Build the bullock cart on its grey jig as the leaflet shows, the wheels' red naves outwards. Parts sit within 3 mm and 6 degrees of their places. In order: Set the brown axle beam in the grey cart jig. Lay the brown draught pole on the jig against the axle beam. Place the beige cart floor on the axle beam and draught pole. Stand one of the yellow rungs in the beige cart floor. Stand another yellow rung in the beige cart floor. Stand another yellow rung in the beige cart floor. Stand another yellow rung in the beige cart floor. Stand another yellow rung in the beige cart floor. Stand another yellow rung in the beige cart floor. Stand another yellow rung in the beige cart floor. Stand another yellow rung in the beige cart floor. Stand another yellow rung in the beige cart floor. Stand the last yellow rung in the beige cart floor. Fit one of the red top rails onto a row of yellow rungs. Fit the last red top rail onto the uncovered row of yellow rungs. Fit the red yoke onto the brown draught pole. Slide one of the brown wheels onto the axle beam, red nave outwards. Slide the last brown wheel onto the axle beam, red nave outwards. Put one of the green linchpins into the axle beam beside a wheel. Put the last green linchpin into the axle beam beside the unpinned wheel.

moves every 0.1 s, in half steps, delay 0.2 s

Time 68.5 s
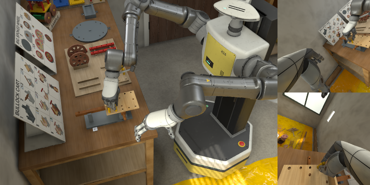C548 R462762466502600503473503404000t517539634i517562635m507549568r489547560e491690572 L506722399500600500600500495104t509510633i525388635m507387635r489387631e616684418

Rt500506498i501493498
Rt500502499i500498499
Rt500499500i500501500
hold
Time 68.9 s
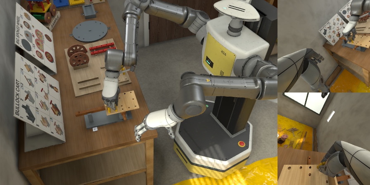C548 R461762466502600503473503404001t517538634i517562635m507549568r489547560e491690573 L506722399500600500600500495104t509510633i525388635m507387635r489387631e616684418

Ri500501500
Rt500499500i500501500
Rt499497500i499503500
Rt499494500i499506500m500499503r500498503
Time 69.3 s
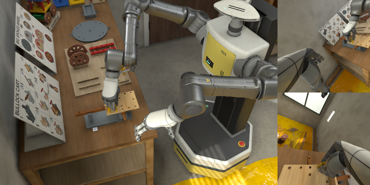C548 R461762466502600503473503404003t516537634i517564635m507549568r489547560e491690573 L506722399500600500600500495104t509510633i525388635m507387635r489387631e616684418

Rm500498505r500497507
Rm500499508r500497507
R502496504m500500505r500498507
R502486504m500500503e502498495
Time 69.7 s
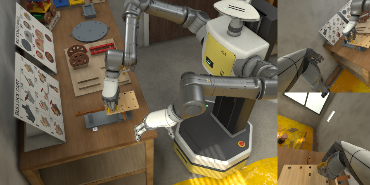C548 R461762466502600503473503404011t515532634i516570635m507547573r489544566e491690573 L506722399500600500600500495104t509510633i525388635m507387635r489387631e616684418

R502472504m500500502r500500503e505492498
R501452508m500500502e506488504
R499438518498500501500m500500502r500500501e505484517
R499430542m500500502e505478541
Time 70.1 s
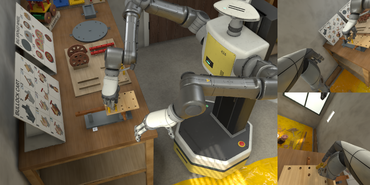C548 R461755467502600503473503404011t515531634i516571635m507547577r489543571e492688573 L506722399500600500600500495104t509510633i525388635m507387635r489387631e616684418

R499432571498500501500m500500502e503476566
R496446600498500501500m499500502e505480594
R495464621498500501500e504490612
R493484632498500501500e506500622
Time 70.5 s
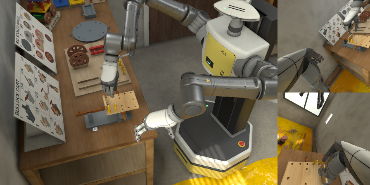C548 R461744480501600501473501404011t515531634i516571635m507546579r489543571e494682588 L506722399500600500600500495104t509510633i525388635m507387635r489387631e616684418

R492502635497500499500e511508622
R494518634497500499500m500501501e514520621
R495526631498500501500e517528617
R494538630498500501500e519536612
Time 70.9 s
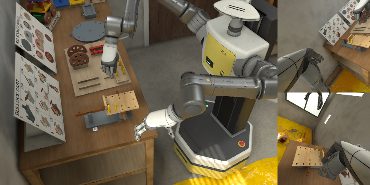C548 R459743507500600498473498404011t515531634i516571635m506547580r489543571e497683615 L506722400500600500600500495104t509510633i525388635m507387635r489387631e616684418

R494548625498500501500e525540605
R496564618498500501500e524546594
R497572606e524546579
R498582580e515540553
